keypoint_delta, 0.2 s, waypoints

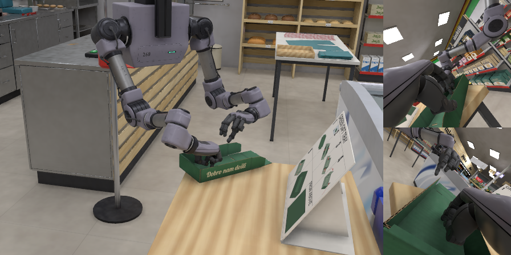R 95 679 1397, 31 94 13, 81 -33 48, 0, tips 21 44 80, 20 48 124, 5 44 75, -11 40 67, -27 37 59. L 156 616 1545, -46 72 -53, 47 70 54, 42, tips 15 -18 125, 23 -75 126, 5 -75 125, -11 -40 66, -27 -38 60. Base. Camera 693, 1 35 94, 100 -3 0

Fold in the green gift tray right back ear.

R501506501499501499499501499t500499500i500502501m500500500r500500500l500500500 L526514487501503503496497498t500500500i500500500m500500500r500500500l500500500 B500500500
